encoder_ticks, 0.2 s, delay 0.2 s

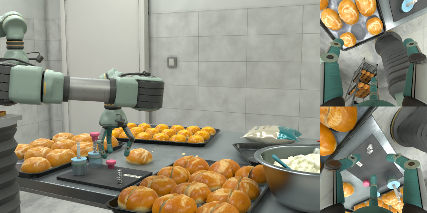R joints 80 56 -81 111 -132 113 91, 456 -298 122, 0 1 -100, -26 97 1, 68, tips 0 -42 147, 36 21 147, -36 21 146. L joints 113 27 -89 103 -107 118 -52, 443 90 320, 0 0 -100, 0 -100 0, 142, tips 0 82 147, 71 -41 147, -71 -41 147. Torso joints 379. Camera -732 -966 456, 91 38 -13, 39 -92 -1
2960,2690,1130,3309,548,3339,3088,68,0,-42,147,36,21,147,-36,21,146,3336,2352,1034,3219,826,3396,1453,142,0,82,147,71,-41,147,-71,-41,147,379

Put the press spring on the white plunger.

2919,2721,1127,3302,540,3294,3073,69,0,-43,147,37,21,147,-36,21,146,3336,2352,1034,3219,826,3396,1452,142,0,82,147,71,-41,147,-71,-41,147,379
